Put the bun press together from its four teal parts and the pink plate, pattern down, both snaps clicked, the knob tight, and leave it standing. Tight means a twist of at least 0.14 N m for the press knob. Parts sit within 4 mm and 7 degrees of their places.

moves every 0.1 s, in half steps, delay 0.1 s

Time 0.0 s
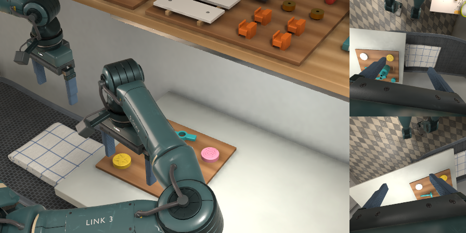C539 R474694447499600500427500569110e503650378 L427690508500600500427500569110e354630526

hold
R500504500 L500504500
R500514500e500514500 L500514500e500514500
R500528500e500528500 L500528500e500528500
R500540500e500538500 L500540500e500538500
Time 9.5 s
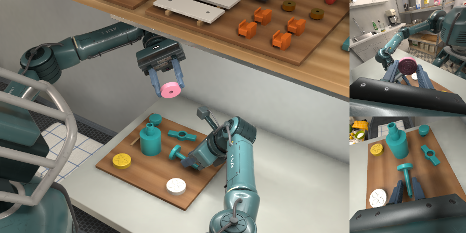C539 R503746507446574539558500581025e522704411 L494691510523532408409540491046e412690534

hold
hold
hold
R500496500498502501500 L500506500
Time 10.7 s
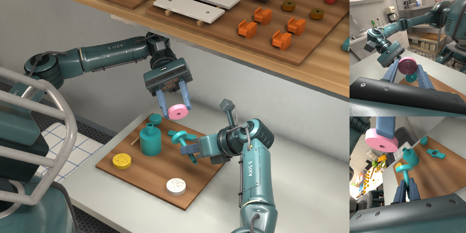C539 R501728496430557543569539562010e529701397 L498703505522532408409540491046e414695535

R499434463474514546500
R495450489481508532500
R496470506488504518500 L500500500
R495488513
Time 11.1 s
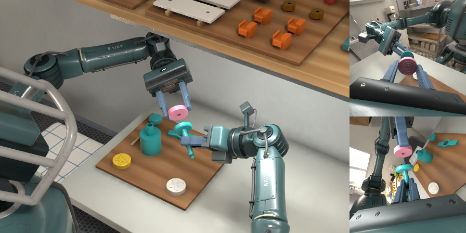C539 R501711487418536544554574541010e532700389 L498704504523532408409540491046e413695535

hold
hold
R500500500
hold
hold
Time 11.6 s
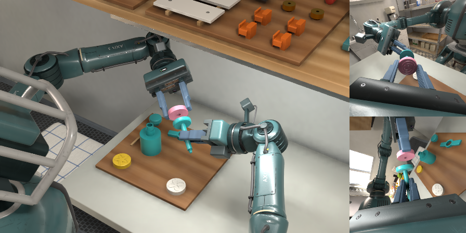C539 R501710488417535544552576539010e531700391 L498703504523532408409540491046e413695535

R500498504 L503490492
R499498507 L504484483
R497498508 L504488483
R499498507 L503498488
R499498507 L502502490
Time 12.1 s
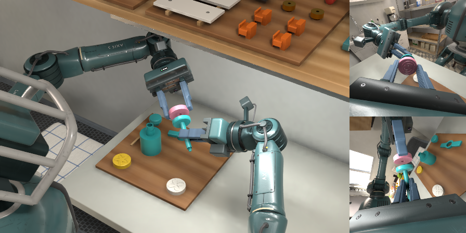C539 R500709489417535544552576539010e531700392 L499701502523532408409540491046e414694534

R498498505 L503504492
R498496505 L503504492
R498496510 L502504486
R497496512 L504506483e502492499
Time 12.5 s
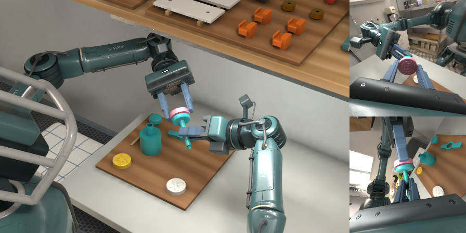C539 R500709491417535544552576539010e530699394 L499702500523532408409540491046e414695534

R496494515e496492511 L505508476e504496498
R494492520 L506508469
R491490524 L505510463
hold
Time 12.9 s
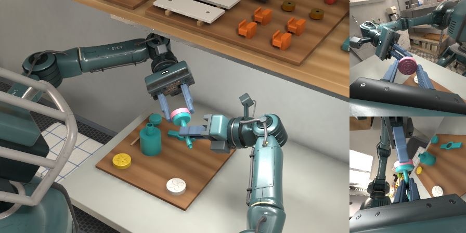C539 R501709491417535542552576539010e530698395 L500702500524532408409540490046e413694535

hold
R491492515 L502506471
R492496508 L501504482
R495498504 L500502491
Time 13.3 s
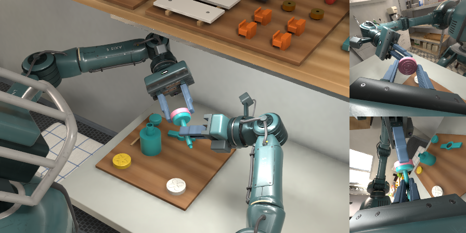C539 R500709491416536542552576539010e530698395 L499702500525531408409540489046e412694535

R498500501 L499500498
R499500498 L498498501
L498498501
R501500497 L499498503
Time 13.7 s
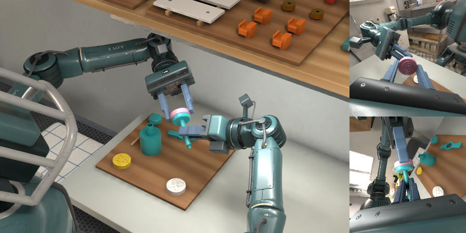C539 R500709491417535544552576538010e530699394 L499702500523532408409540491046e413694534

hold
hold
L499498503500500500516
hold
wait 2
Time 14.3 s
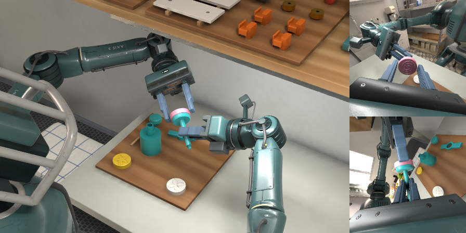C539 R500709491417535544552576539010e531699393 L499702500523532408409540491056e413694534

hold
hold
L496496511
L491490530
R501504506489508505500 L489490544506498504500
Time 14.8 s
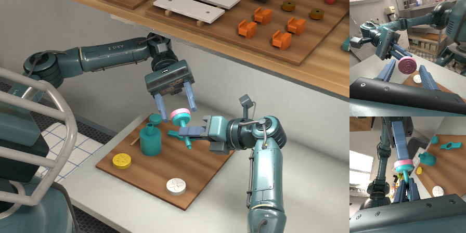C539 R500709491417535544552576539010e530699393 L499702501523532408409540491062e413694534

R506514515465518515500 L485498546517496514500
R510522522444530527500 L480516539533492525508
R513528529432538534500 L472538532546488535500e481450497
R516530530425544537500 L467552525554484539500
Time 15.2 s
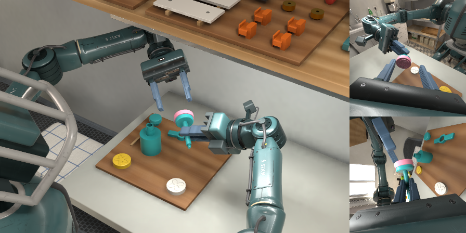C539 R501712493419536545546588513010e530698395 L496702510522546414405531493064e413689534

R516530532423546538500 L466556522556480539500
R516530532424546540500 L466554522557476536500
R514530533424548542500 L465552524558474533500
R516532530427550543500 L467552525559474531500e481452487
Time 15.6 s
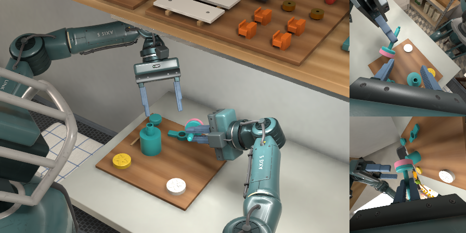C539 R504718500423541550514586452010e528694400 L489713515514581443401508486070e407679533

R515534528429550542500 L467550525560472526500
R513536525428550545500e487486519 L468542523555474522500
R511540519429552547500e489486516 L473532518544478516500
R507542510438548543500 L481524513530484509500
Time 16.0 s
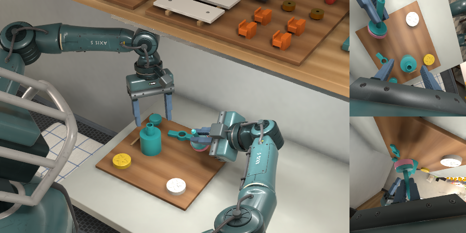C539 R507726506428545554467546417010e525692405 L482724520504599485406499467070e404670531

R504538505450540535500 L488516507515492504500
R501532502467526523500 L493510503505498502500
R500530500484512509500
R500526500496502502500 L500502500500500500500
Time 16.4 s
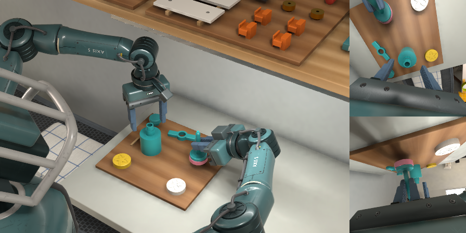C539 R508734508432547556437502423010e525691406 L479727522500600500409500460070e404668530

R500520500
R500512500
hold
hold
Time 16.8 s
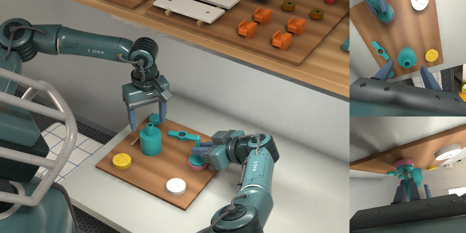C539 R508737508432547556436500423010e525693406 L479728522500600500409500460070e404668530

L504514498
L507528495
L505542496
L502548499
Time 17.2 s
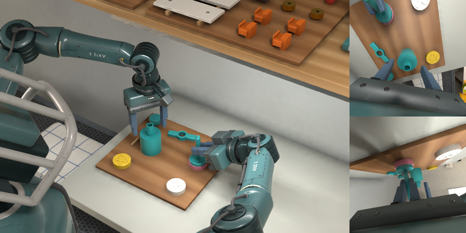C539 R508737508432547556436500423010e525694406 L479732522500600500408500460070e404669530

L501544502
L501534502500500500495e505506502
L500522500
R500508500499500498518 L502514499500500500460
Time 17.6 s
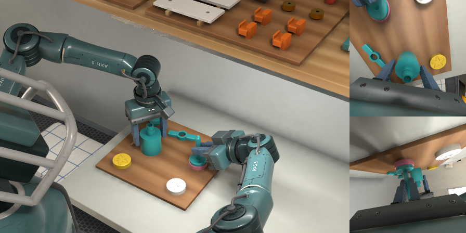C539 R508737508432547556436500423010e525693406 L479740522500600500409500460065e406672531

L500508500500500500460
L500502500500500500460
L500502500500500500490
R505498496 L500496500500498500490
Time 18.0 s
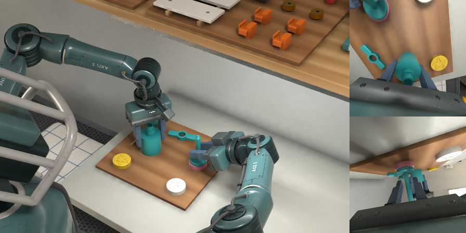C539 R508739508433548556436500423028e525694406 L480741522500600500409500460055e406672531

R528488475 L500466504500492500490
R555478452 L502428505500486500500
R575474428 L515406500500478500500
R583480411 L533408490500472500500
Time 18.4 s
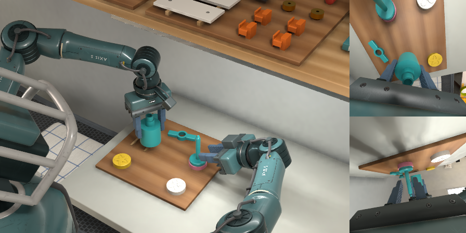C539 R514736503433548556436500423028e527692402 L480734522500600500411500454055e405670530

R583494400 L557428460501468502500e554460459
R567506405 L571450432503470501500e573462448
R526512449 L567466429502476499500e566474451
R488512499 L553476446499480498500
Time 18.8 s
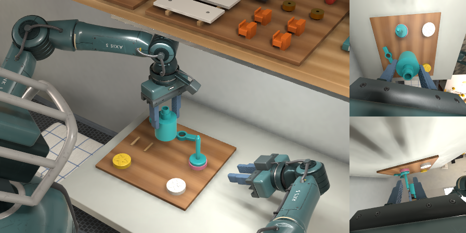C539 R532735481433548557435500424028e532692387 L492717512499600501424500434055e416662522

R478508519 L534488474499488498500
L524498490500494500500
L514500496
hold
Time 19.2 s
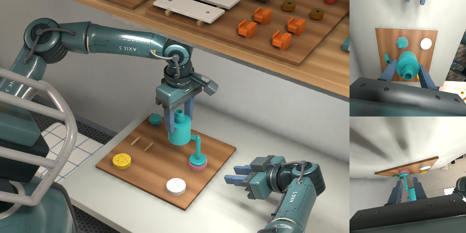C539 R529736483433548556436500423028e532692387 L499715506500600500430500429055e424660516

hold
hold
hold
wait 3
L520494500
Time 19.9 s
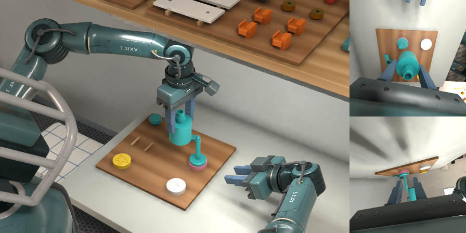C539 R529736483433548556436500423028e532692387 L499715506500600500430500429055e425660516

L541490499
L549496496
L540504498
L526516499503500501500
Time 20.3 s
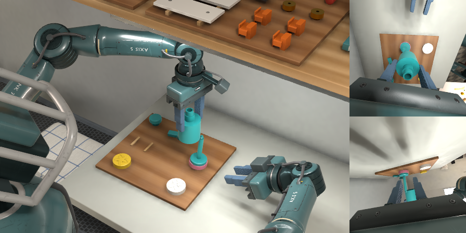C539 R529736483433548556436500423028e532692387 L506714506499600500430499429055e431662512

L513534501507500506500
R500502500501500502500 L503552503515500515500
L498556505520500522500
L497542503520500522500
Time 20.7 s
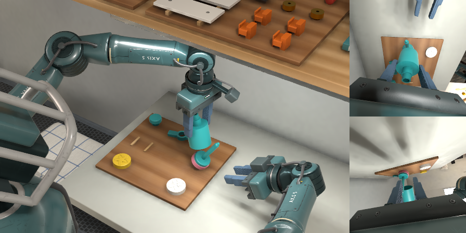C539 R529736483433548556436500423028e532693386 L510720506495600505430500429055e438665508

R500498500 L496534502519500518500
L498524501512500512500
L500516500
L502510499
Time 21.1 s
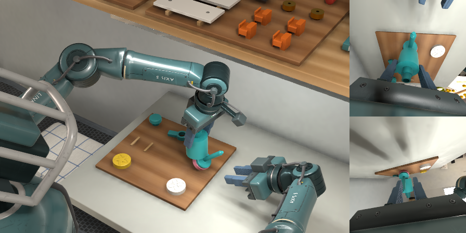C539 R529736483432548556436500423028e532693387 L509727506482597518430500428055e445669503

L502510499
L502512499
L500514500
hold
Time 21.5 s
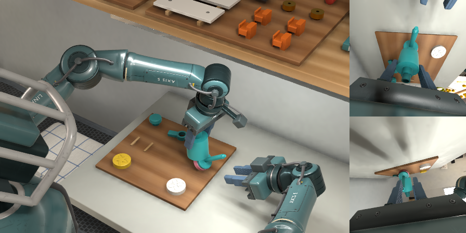C539 R529736483433548556436500423028e532693387 L510728506482597518430500428055e445669503

L496504502
L495504502
L495506502
L496506502
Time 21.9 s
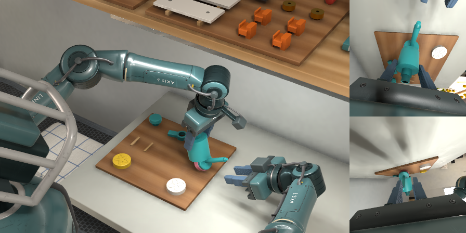C539 R529736483432548556436500423028e532693387 L509729507482597518430500428055e445669503

L498508501500502500500
L500510500493502494500
L501512497488500488500
L499510498490500491500
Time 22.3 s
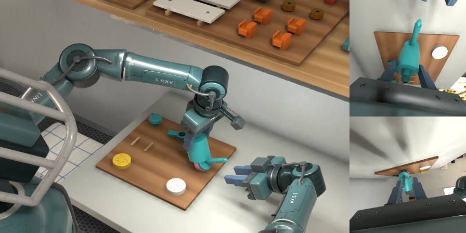C539 R529736483432548556436500423028e532693387 L509730507484597517430501429055e443669505

hold
hold
hold
hold
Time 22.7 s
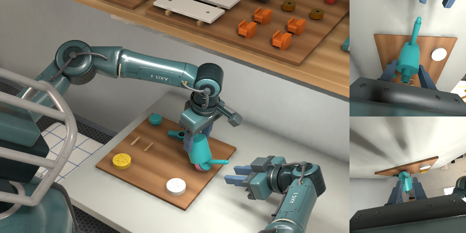C539 R529736483432548556436500423028e532693387 L509731507488599512430501429055e441669507

L501512497489500490500e484498518
L504522494479500481500e468502536
L503526497481500482500
L503532497489500490500
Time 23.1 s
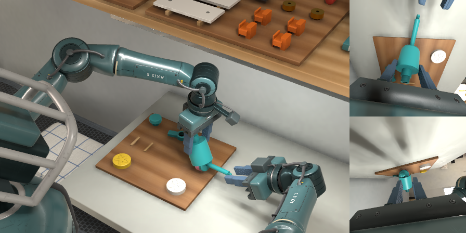C539 R529736483432548556436500423028e532693387 L510733506495600505430500429055e438669511

L502540495494500496500
R503504501500500500500 L504548494
L504550494
L505548496499502503517
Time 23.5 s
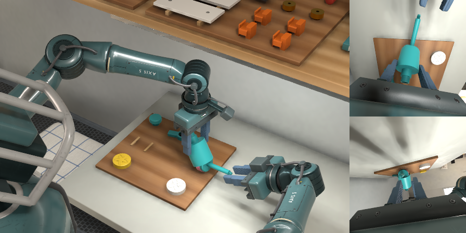C539 R528736483433548556436500423028e532693387 L510734507501600501430501428055e435670514

R503502501500500500503 L501526497
hold
hold
L500492500500498500500
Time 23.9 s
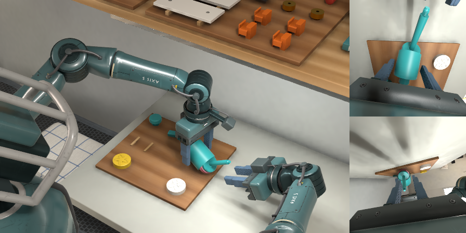C539 R529736483433548556436500423031e532693386 L510740506500600500430500429072e436673515

L499464507500492500500
L495436519500486500471
L483428551500474500500
L471444583500464500500
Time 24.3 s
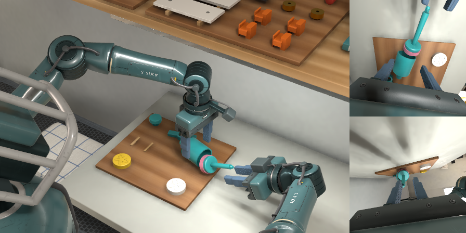C539 R529736483433548556436500423031e532693386 L510735507500600500433500426070e435670514

L464482603500458500500
L464520601500460500500
L472546576500468500500e482518523
L483550547500476500500
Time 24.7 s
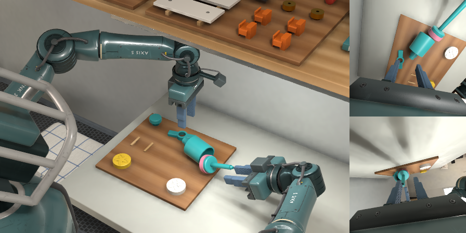C539 R529736483433548556436500423031e532693386 L503728527500600500458500409043e428670520

L494540520500486500500
L498526505
hold
L502504499
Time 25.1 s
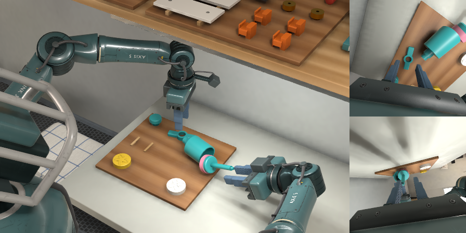C539 R529736483433548556436500423031e532693386 L501736534500600499469499405043e427673522

hold
hold
hold
L499518498500498500500
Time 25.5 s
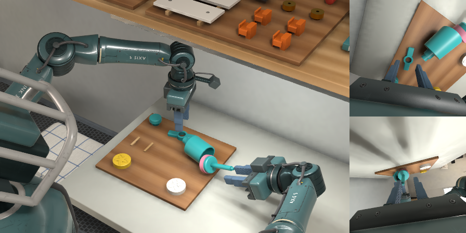C539 R529736483433548556436500423031e532693386 L501737534500600500468500405043e427673522

L498538496
L499546498
L499542498500500500497
L500532500
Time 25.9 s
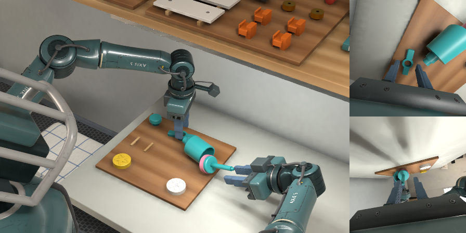C539 R529736483433548556436500423031e532693386 L501744533500600500469500405043e427675523

L500520500500500500460
L500510500
hold
hold
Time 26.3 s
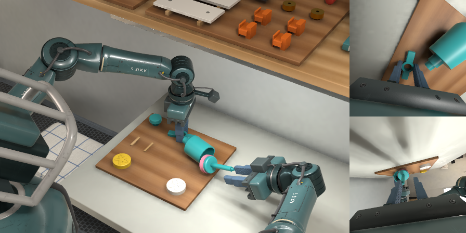C539 R529736483433548556436500423031e532693386 L501748533500600500469500405029e428678524

L501498497
L504468489
L509430476502502499500
L516406456
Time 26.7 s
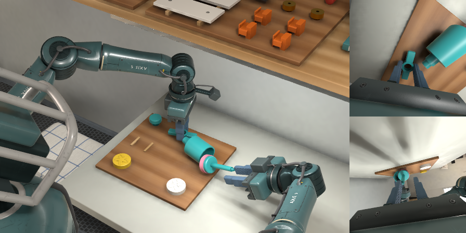C539 R529736483433548556436500423031e532693386 L501743532500600500469500405029e428676523

L523398438500504500500
L531406421
L533422411
L529452417500502500500
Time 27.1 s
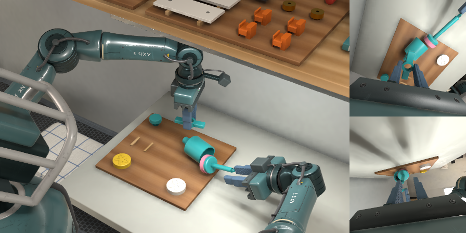C539 R529736483433548556436500423031e532693386 L506725520500600500467500406029e430667517

L522480436
L513504464498502501500
L505514487
L502514499
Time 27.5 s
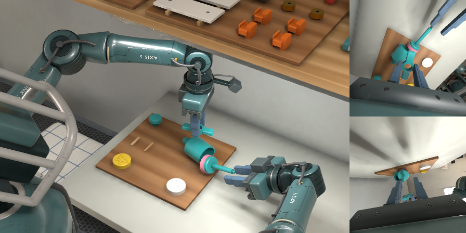C539 R529736483433548556436500423031e532693386 L510719505500600500466500406029e435664510

hold
hold
hold
hold
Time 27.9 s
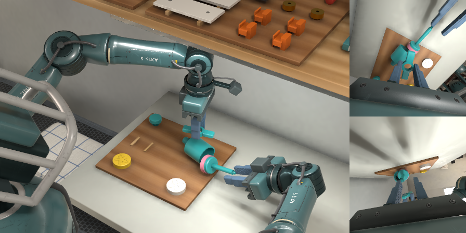C539 R529736483433548556436500423031e532693386 L511721505500600500466500406029e435665511

hold
hold
hold
hold
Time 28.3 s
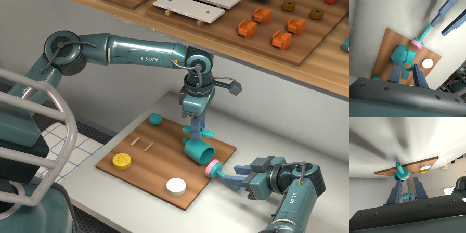C539 R529736483433548556436500423031e532693386 L511721505500600500466500406029e435665511

hold
hold
hold
L502492514
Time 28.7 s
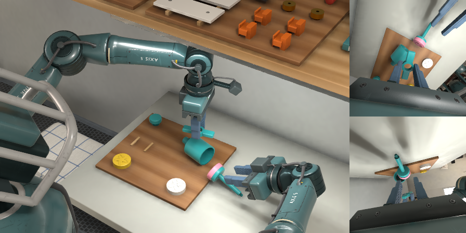C539 R529736483433548556436500423031e532693386 L511721505500600500466500406029e435665511

L505486526
L506492528
L506502524
L505508515502500499500
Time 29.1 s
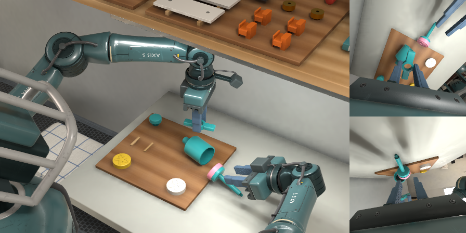C539 R529736483433548556436500423031e532693386 L511719510500600499466499406029e436666510

L501510506
L498508501
hold
hold
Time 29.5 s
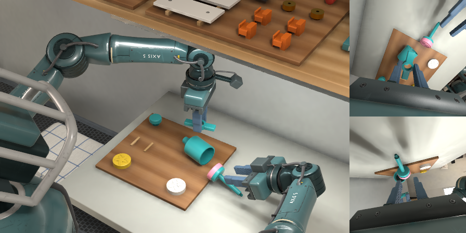C539 R529736483433548556436500423031e532693386 L512721512500600500466500406029e436667511

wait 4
R513506494492502492493 L488512518
R524512490484504483500 L476524539
R528512490481504478500 L466534557
R528512490482504479500 L461540561
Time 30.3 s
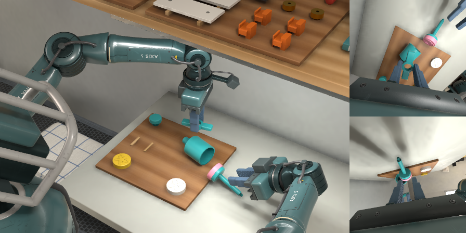C539 R532737482436555554435500424024e531690387 L509723516500600500466500406029e434668514

R519512494487502486500 L458542564e463512536
R504510500492500492500 L460544563e466514532
L464552557e473520529
L471562543
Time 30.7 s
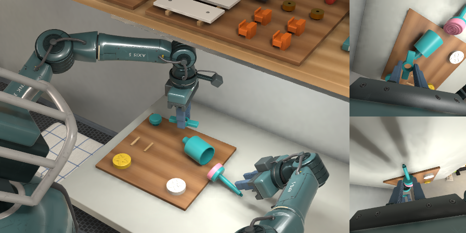C539 R535740480444566549434500425024e530687389 L501732529501600500466500406029e426671522

R500502500 L483560525
L495552509
L500540500
L499526498
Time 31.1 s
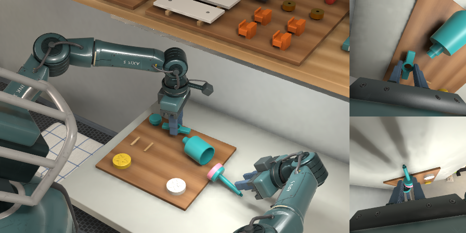C539 R535740480444567549434500425024e530687389 L497744536500600500466500406029e423676526

L500512500
L500504500500500500514
hold
hold
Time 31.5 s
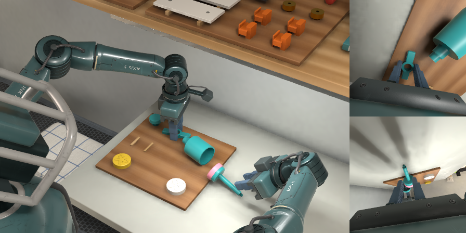C539 R535740480444567549434500425024e530687389 L497748535500600500466500406035e423678526

hold
L500494500497500499500
L504468498490506493500
L505438496482512484500
